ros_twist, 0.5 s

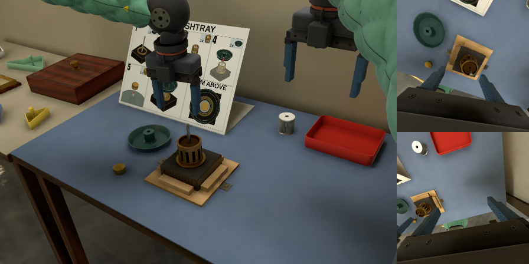R 813 -358 283, 0 0 -100, 0 -100 0, 110. L 737 -69 182, 0 0 -100, 23 -97 0, 80. Base. Camera 239 -564 570, 62 55 -55, 63 -78 -7

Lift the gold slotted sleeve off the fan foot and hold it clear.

right_twist: {linear: {x: 0.001, y: 0.002, z: 0.000}, angular: {x: 0.00, y: 0.00, z: 0.00}}
right_gripper: {position: 0.110}
left_twist: {linear: {x: -0.009, y: -0.050, z: -0.143}, angular: {x: 0.00, y: 0.00, z: 0.00}}
left_gripper: {position: 0.080}
cmd_vel: {linear: {x: 0.000, y: 0.000}, angular: {z: 0.000}}
